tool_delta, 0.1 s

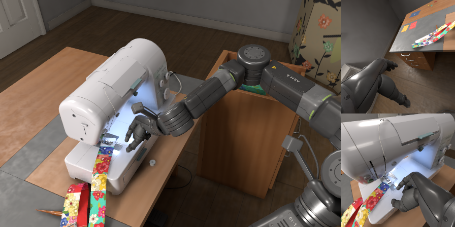R -124 679 637, -56 80 -19, -21 9 97, 17, tips 15 24 124, 15 69 125, 6 44 74, -10 40 66, -22 39 60. L 153 530 229, 0 100 0, 93 0 36, 96, tips 15 12 123, 21 -106 124, 4 -106 125, -13 -107 122, -28 -104 102. Camera 1563, 0 66 75, 100 -1 0

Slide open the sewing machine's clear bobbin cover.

R504507514496504514499t501500500i500500501m500500500r500500500l500500500 L500500500500500500500
